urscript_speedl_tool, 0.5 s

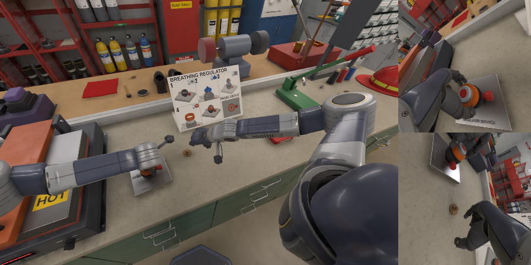R 7 585 455, 6 92 38, -98 -1 18, 36, tips 15 12 125, 15 81 125, 6 44 74, -10 40 66, -21 39 60. L -220 570 332, 1 100 0, 76 0 -65, 67, tips 15 -6 125, 24 -87 125, 6 -88 126, -10 -40 66, -21 -39 59. Base. Head -22 47. Camera 653, 0 73 68, 100 0 0

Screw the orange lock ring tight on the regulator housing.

speedl(in_tool([0.000, -0.001, 0.000, 0.00, 0.00, 0.00]), a=5) # right
rq_move(160) # right
set_thumb([0.000, 0.000, 0.000]) # right
set_index([0.000, 0.000, 0.000]) # right
set_middle([0.000, 0.000, 0.000]) # right
set_ring([0.000, 0.000, 0.000]) # right
set_little([0.000, 0.000, 0.000]) # right
speedl(in_tool([0.001, 0.002, 0.000, 0.00, 0.02, -1.32]), a=5) # left
rq_move(77) # left
set_thumb([0.000, 0.000, 0.000]) # left
set_index([0.000, 0.000, 0.000]) # left
set_middle([0.000, 0.000, 0.000]) # left
set_ring([0.000, 0.000, 0.000]) # left
set_little([0.000, 0.000, 0.000]) # left
set_base([0.000, 0.000, 0.000])
set_head([0.00, 0.00])
